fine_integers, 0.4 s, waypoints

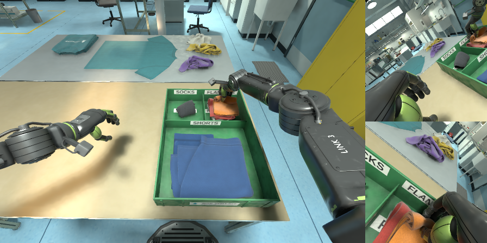R 725 -210 883, 0 0 -100, 100 -2 0, 6, tips 13 40 123, 21 60 126, 4 61 126, -13 54 122, -28 56 109. L 421 248 1010, 30 -17 -94, -91 24 -34, 40, tips 15 -19 124, 21 -74 125, 4 -75 125, -13 -75 122, -28 -77 109. Base. Head 0 50. Camera 101 2 1438, 64 0 -77, 0 -100 0
72471,-20965,88259,-22406,-21998,61,557,1289,3953,12254,2086,5962,12559,359,6057,12569,-1289,5420,12185,-2787,5570,10887,42076,24770,100958,-17921,23564,-4821,4012,1521,-1941,12431,2122,-7445,12530,399,-7461,12534,-1260,-7500,12166,-2779,-7655,10927,0,0,0,12,8719

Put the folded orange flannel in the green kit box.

72445,-20999,88414,-22429,-21989,50,0,1689,5454,11754,2086,4862,12159,429,5289,12247,-1277,5339,12154,-2781,5561,10887,42094,24791,100943,-17921,23569,-4806,4032,1547,-2008,12431,2119,-7451,12527,401,-7467,12531,-1258,-7510,12165,-2775,-7673,10926,5,-4,-3,2,8721
